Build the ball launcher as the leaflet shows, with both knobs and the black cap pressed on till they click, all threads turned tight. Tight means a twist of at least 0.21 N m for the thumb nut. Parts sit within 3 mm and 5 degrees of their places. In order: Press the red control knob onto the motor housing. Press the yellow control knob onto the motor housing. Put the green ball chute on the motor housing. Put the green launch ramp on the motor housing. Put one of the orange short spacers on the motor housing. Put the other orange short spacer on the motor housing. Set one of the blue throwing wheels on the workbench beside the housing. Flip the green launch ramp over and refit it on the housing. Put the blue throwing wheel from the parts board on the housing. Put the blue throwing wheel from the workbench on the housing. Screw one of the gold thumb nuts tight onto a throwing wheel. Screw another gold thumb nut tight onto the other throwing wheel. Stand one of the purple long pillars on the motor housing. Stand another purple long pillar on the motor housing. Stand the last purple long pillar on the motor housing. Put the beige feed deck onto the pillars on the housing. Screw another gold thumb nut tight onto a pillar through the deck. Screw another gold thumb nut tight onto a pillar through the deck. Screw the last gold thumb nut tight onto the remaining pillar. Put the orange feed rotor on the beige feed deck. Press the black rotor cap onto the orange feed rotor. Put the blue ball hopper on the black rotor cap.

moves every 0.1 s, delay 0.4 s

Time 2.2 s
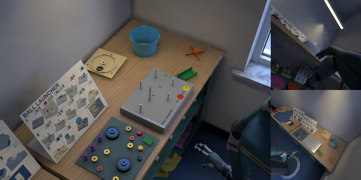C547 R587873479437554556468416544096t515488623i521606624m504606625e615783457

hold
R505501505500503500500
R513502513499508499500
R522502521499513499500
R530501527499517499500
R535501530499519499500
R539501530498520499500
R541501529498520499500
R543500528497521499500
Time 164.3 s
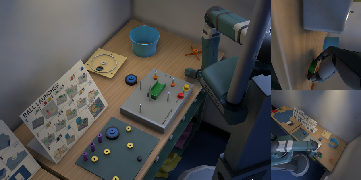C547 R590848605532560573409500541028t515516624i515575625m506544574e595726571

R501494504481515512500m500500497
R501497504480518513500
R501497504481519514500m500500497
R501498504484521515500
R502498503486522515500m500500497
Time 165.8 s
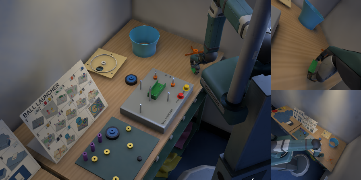C547 R590843606501600501474500597027t515517625i515573625m507545563e602703576

R504501498504523520500
R504502497506521520500
R503502497508520521500
R503503497509518521500
R503503497510515520500
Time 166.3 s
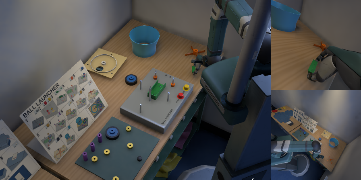C547 R591843606470595505517500599027t515517625i515573625m507545563e605706576

R503503497510512518500
R502502498509509514500
R501502498507506511500
R501502499505504507500
R501501499503502505500
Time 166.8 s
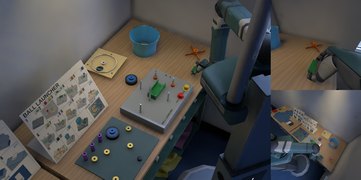C547 R591844606444577531549500587027t515517625i515573625m507545563e606718576

hold
R500500500501501501500
hold
hold
R500500500500500500500
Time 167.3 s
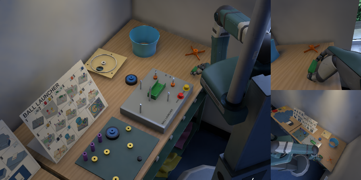C547 R591844606436562545558500582027t515517625i515573625m507545563e607727574

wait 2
R500503500
R500505500
R500506500
R501505500
R502504499
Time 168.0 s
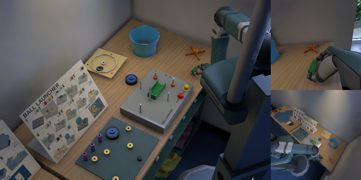C547 R591844606435561546558500581027t515517625i515573625m507545563e607728574

R503502498500501500500
R503502497
R504503497
R504503498
R503504498500501500500
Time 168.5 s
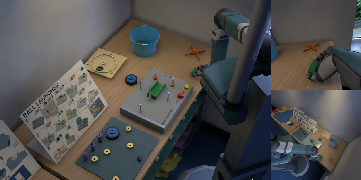C547 R592847606435561546558500581027t515517625i515573625m507545563e607730573

R503504498
R502503498
R501501500497499497500
R500500501495496493500
R499499501492494488500
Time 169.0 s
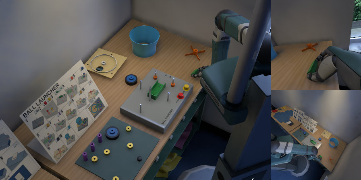C547 R593848604436561547559500581027t515517625i515573625m507545563e608732573

R499499502490491485500
R498498502489488482500
R497498503490485480500
R497499503491483480500
R497499503492482480500
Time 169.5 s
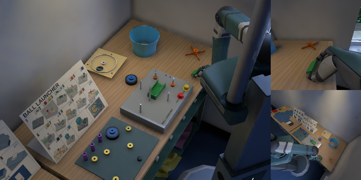C547 R594848604441571538554500584027t516517625i515573625m507545563e608728574

R497499502493480481500
R496500502495479481500
R496500501497478482500
R497500501498478483500t496510498
R497500501500478483500
